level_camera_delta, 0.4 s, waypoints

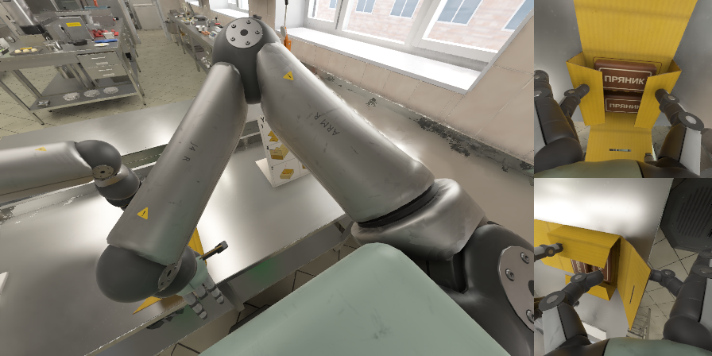R -194 511 140, -20 95 25, 59 31 -75, 52, tips 0 -36 132, 23 101 131, 0 35 133, -23 102 129. L -322 534 244, 4 100 -8, 88 0 47, 97, tips 0 57 145, 23 -99 132, 0 -57 147, -23 -101 131. Base. Camera 605, 0 74 68, 100 0 0

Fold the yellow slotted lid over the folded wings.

R490481559495570497499t500500500i500502498m500498499r500500500 L500502499499500499499t500500500i500500500m500501501r500500500
